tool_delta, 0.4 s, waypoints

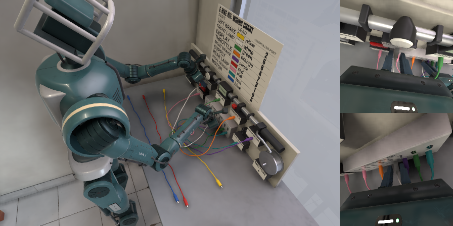R 240 861 816, 44 78 45, 35 32 -88, 19. L 179 730 974, 53 82 22, 36 1 -93, 19. Base. Camera 908, 0 70 71, 100 0 0

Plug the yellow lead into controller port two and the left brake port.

R461501433486502501504 L482485464506500492500 B500500500
